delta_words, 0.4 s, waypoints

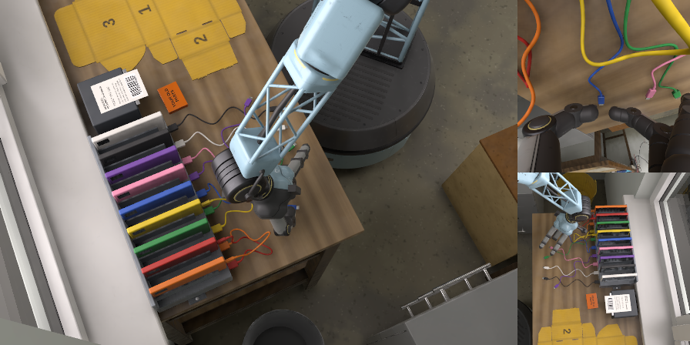R 78 1284 385, 40 91 7, 6 -11 99, 15, tips 0 -20 158, 30 125 157, 0 18 160, -30 123 159. Camera 2052, 0 94 34, 100 0 0

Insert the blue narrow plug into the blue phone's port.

R right 3 down 21 near 1 ccw 3 tipright 1 open 1t500500500i500500500m500501500r500502498
